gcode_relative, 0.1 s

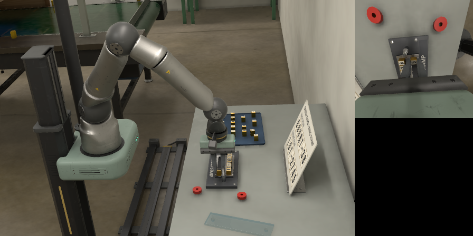R 479 -139 37, 0 0 -100, -100 1 0, 15. Base. Camera 596 -1552 977, -15 87 -46, 99 12 -9

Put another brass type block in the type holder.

G91 G1 X-0.1 Y0.1 Z-0.4 A0.0 B0.0 C0.0 S25.0
